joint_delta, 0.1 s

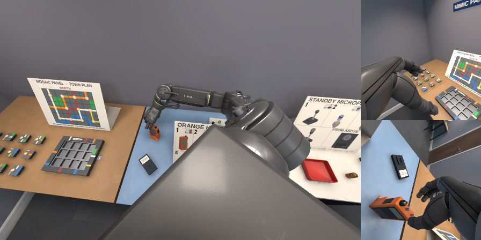R joints 23 49 -38 97 -92 65 86, 458 -198 153, 33 11 -94, -32 95 -1, 41, tips 13 12 105, 20 66 105, 5 66 106, -8 34 55, -18 33 50. L joints -46 66 63 140 63 -57 67, 420 348 455, 43 -41 -80, -87 -42 -24, 71, tips 13 1 105, 20 -81 106, 5 -83 105, -9 -34 55, -18 -33 50. Torso joints 881. Base. Head -45 57. Camera 101 -49 737, 38 -39 -84, -71 -70 0

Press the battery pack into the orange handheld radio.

R500499500498500500499501t500499500i500500500m500500500r500500500l499500499 L483470363486390594376502t500502499i500499500m500500500r500500500l499500500 B500500500 E501500
